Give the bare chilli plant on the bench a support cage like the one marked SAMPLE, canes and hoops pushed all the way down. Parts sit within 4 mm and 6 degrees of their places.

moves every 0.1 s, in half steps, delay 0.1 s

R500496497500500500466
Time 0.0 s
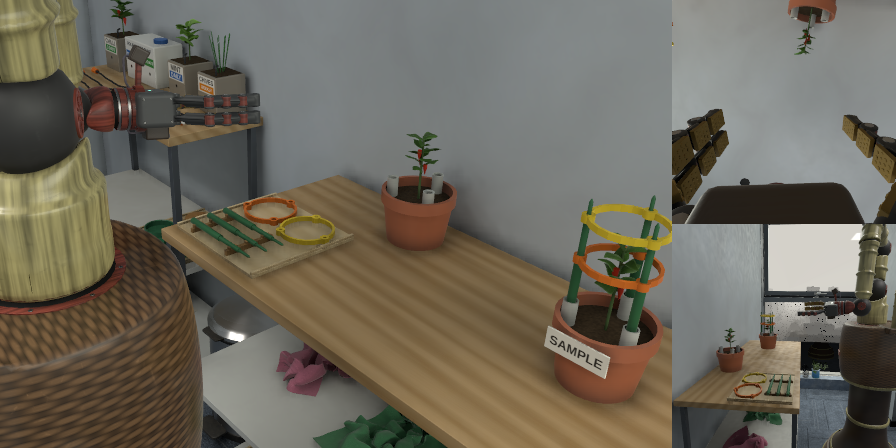C526 R463584537589507544455520587132e407479479

R499500499503506503500
R499508499508518509460
R497518503515532516460
R496524504520544525460
R496528504524554532500
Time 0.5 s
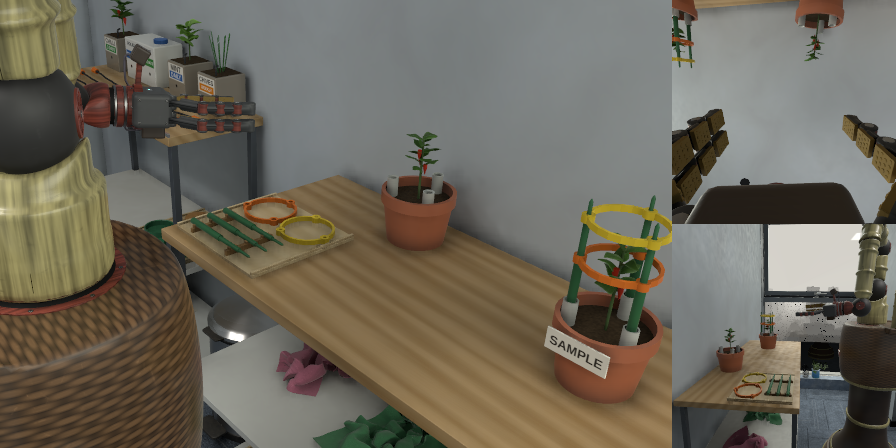C526 R462588538596513527472508596132e405481484

R494530503527558535500
R494532503528560536460
R494530503530560538460
R494528505530560538460
R493528504530560538460
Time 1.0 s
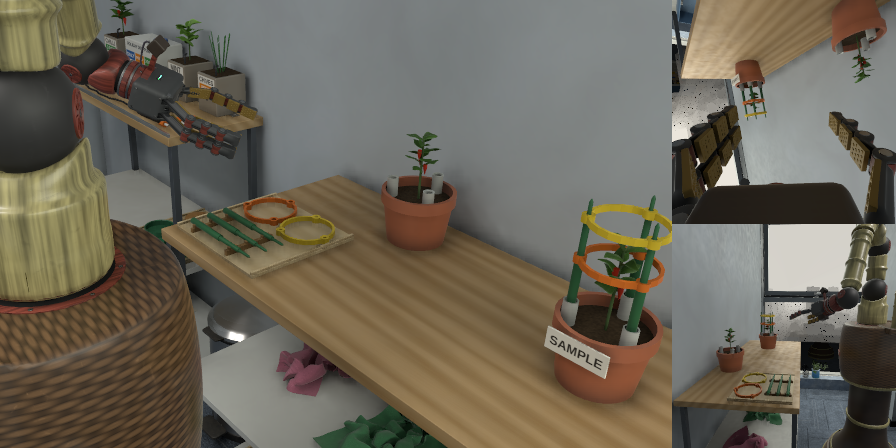C526 R461596540589543483527482595098e408482492

R493528504528560536460
R493528504528560536460
R491528505528560536460
R493528507528562536460
R493526507528562536462
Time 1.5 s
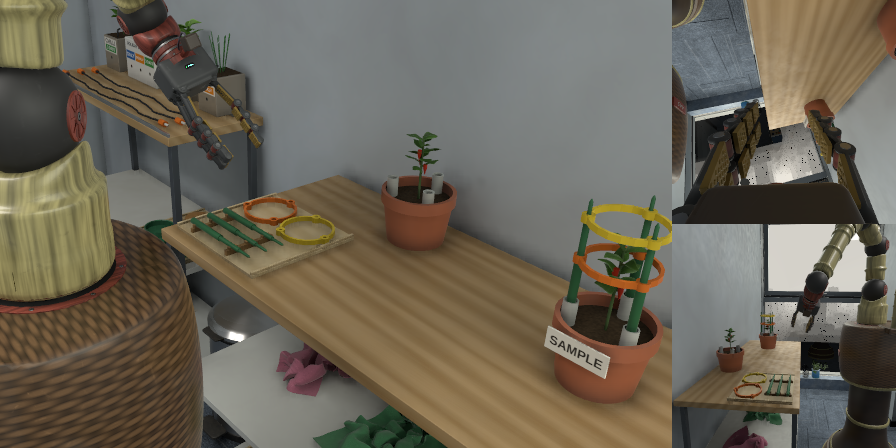C526 R459605542552574458577480560052e419481496

R491526505527562535500
R491526505526564534500
R491528505524564532500
R491528508524566532500
R491528508521566532500
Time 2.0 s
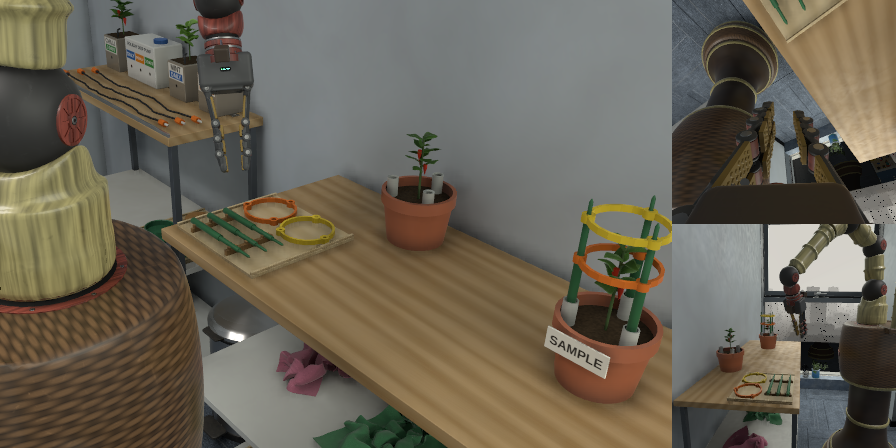C526 R457612545503592461600499505023e433481495

R491528508520568530500
R491528508519568529500
R490528507516570529500
R491528505516570529500
R491530505512572527500
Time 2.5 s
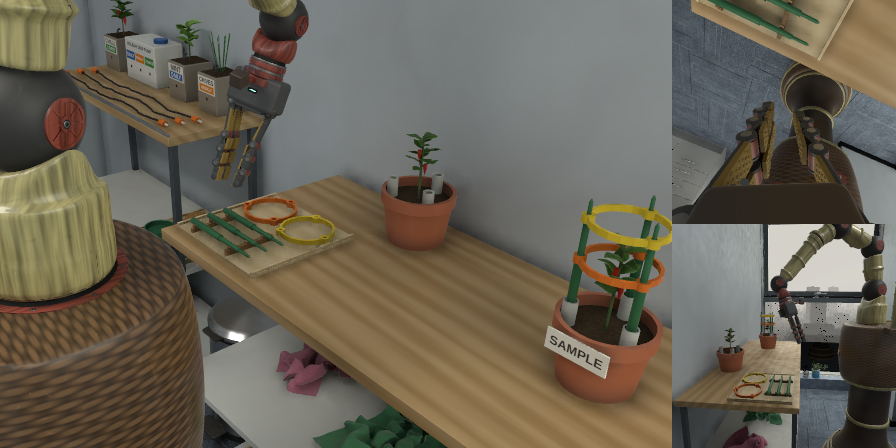C526 R455620549461591487582527449023e446484491

R493528507510572526500
R491530508506572524500
R491530508505572523500
R491532508502574523500
R491534505499574523500
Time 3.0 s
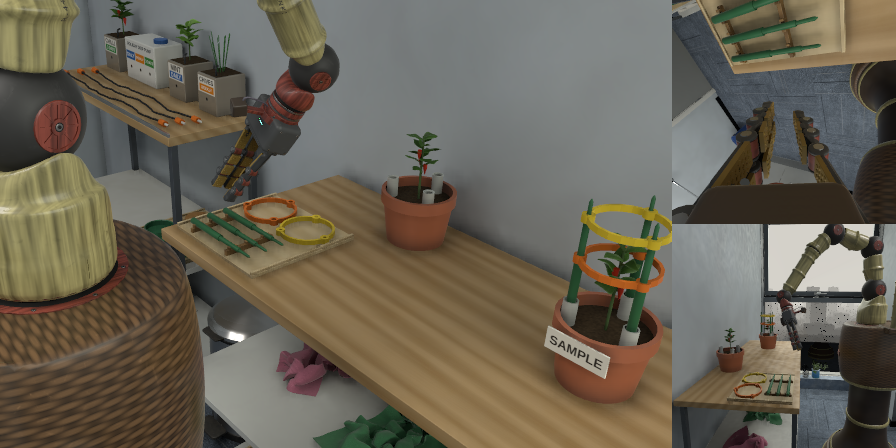C526 R454628553446581523528543414023e454488486

R491536505495574521500
R491536508492574518500
R490538510491574517500
R488540511488574514500
R488542508485570514500
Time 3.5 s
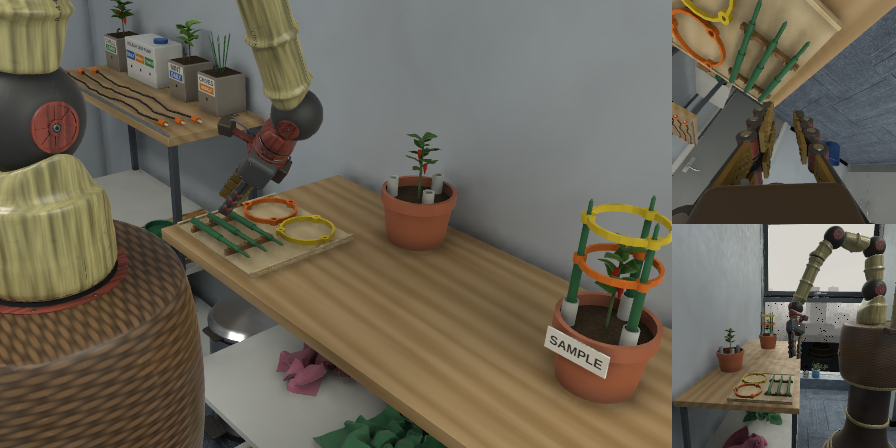C526 R453638557459576550462536415023e452492484

R491540508484566509500
R491534503486554508500
R490524501488540505500
R492516497493524504500
hold
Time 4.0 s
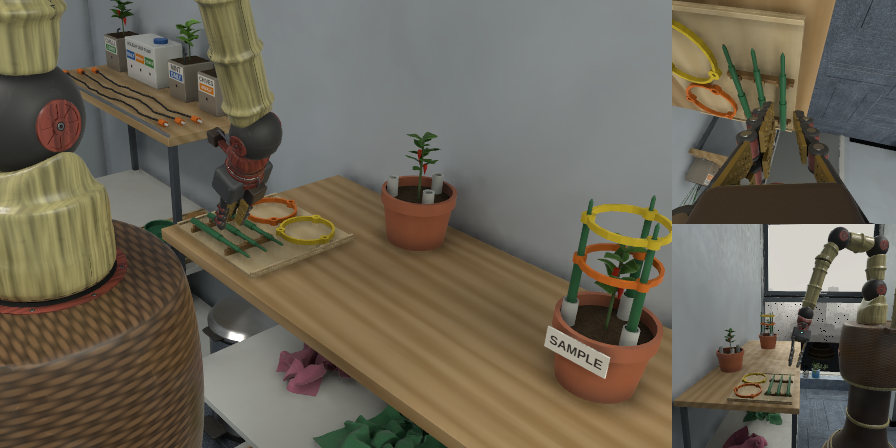C526 R452646559477580556428524435023e446495485

R499498496500502500500
hold
hold
R500508497
R507526502
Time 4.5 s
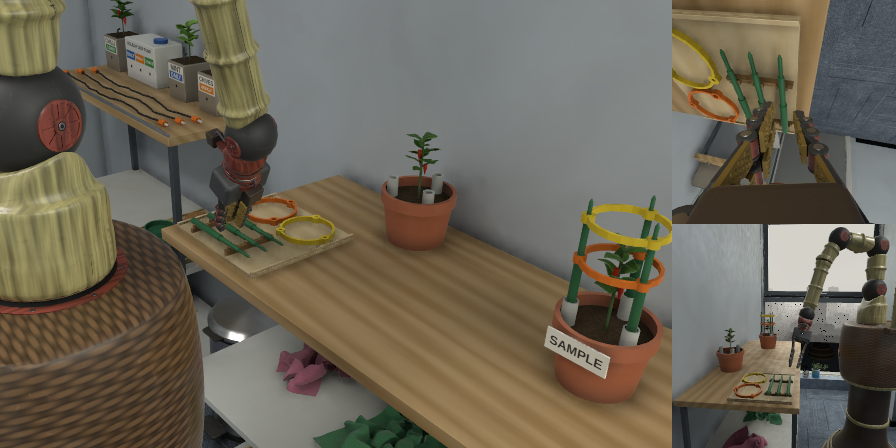C526 R452647559477580556427524436023e446496485

R513544505
R518554508
R515554505
R511542503
R506524500
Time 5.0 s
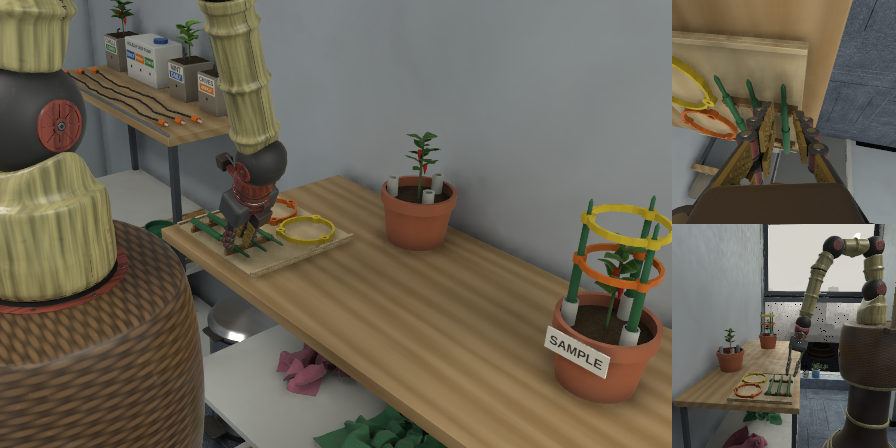C526 R455660561477580556427524436023e451507491

R501510499
R501502499
hold
hold
R497496497500500500477
R497496497
